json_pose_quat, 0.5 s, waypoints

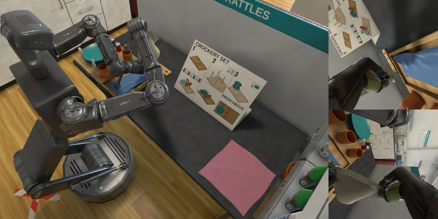R 548 14 1092, 69 4 -72, -5 100 0, 0, tips 15 35 125, 25 50 126, 6 49 126, -10 43 56, -22 41 51. L 474 8 924, 51 73 -46, -70 66 28, 0, tips 15 -37 125, 25 -49 125, 6 -55 125, -10 -40 67, -22 -40 59. Base. Camera 18 -760 1753, 37 44 -82, 76 -65 0
{"right": {"position": [0.548, 0.014, 1.092], "rotation": [0.375, -0.024, 0.927, 0.011], "gripper": 0.000, "thumb": [0.015, 0.035, 0.125], "index": [0.025, 0.050, 0.126], "middle": [0.006, 0.049, 0.126], "ring": [-0.010, 0.043, 0.056], "little": [-0.022, 0.041, 0.051]}, "left": {"position": [0.474, 0.008, 0.924], "rotation": [0.417, -0.272, 0.809, 0.311], "gripper": 0.000, "thumb": [0.015, -0.037, 0.125], "index": [0.025, -0.049, 0.125], "middle": [0.006, -0.055, 0.125], "ring": [-0.010, -0.040, 0.067], "little": [-0.022, -0.040, 0.059]}, "base": [0.000, 0.000, 0.000]}

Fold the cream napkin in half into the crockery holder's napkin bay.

{"right": {"thumb": [0.016, 0.050, 0.121], "index": [0.022, 0.043, 0.123], "middle": [0.006, 0.042, 0.123], "little": [-0.021, 0.041, 0.051]}, "left": {"thumb": [0.015, -0.050, 0.122], "index": [0.022, -0.044, 0.124], "middle": [0.006, -0.047, 0.124], "ring": [-0.010, -0.041, 0.064], "little": [-0.021, -0.040, 0.058]}}
